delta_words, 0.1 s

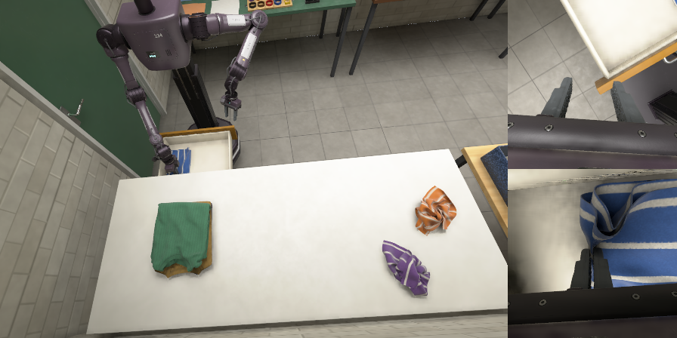R -611 1334 665, 2 98 -20, -6 20 98, 3. L -233 1113 918, -17 94 -30, -85 1 52, 50. Base. Camera 2014, -8 89 45, 100 9 0

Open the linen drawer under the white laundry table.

R left 1 down 3 away 1 tipaway 0 close 3 L right 0 open 1 B500500500
